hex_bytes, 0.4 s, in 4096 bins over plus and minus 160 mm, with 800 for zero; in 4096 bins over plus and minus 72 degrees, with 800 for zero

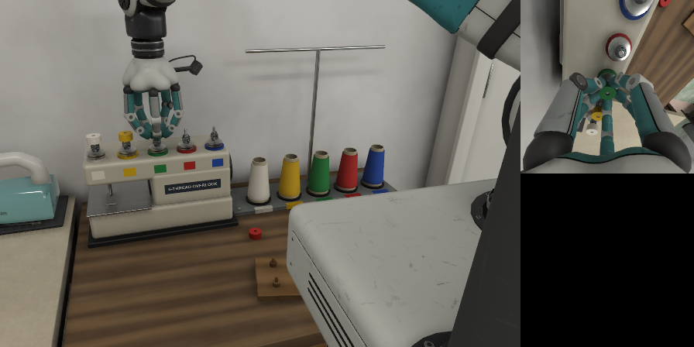R -207 300 808, 0 100 0, -33 0 -95, 20, tips 0 -18 146, 18 -6 147, 11 14 146, -11 14 146, -17 -5 146. Base. Camera 524, 1 44 90, 100 -2 0

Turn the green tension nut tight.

7F88017F88067FDD20F8580081D7F17E280F7E57E37E47E38187E27E48298017E3800800800
